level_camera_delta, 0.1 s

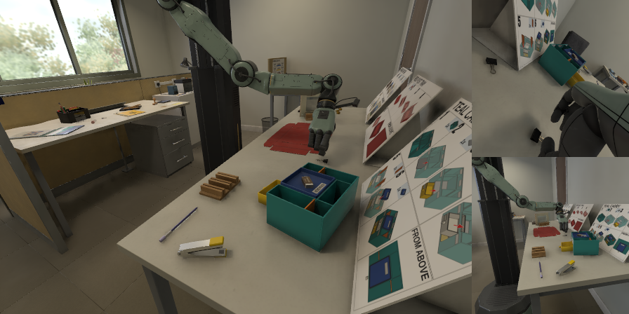R 303 340 732, -3 100 -3, -50 -4 -86, 17, tips 22 31 129, 23 82 130, 8 52 89, -13 48 80. Base. Camera 1154, -3 41 91, 100 7 0

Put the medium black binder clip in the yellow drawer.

R501525499500500500499t500500500i499500500m500500500r500500499
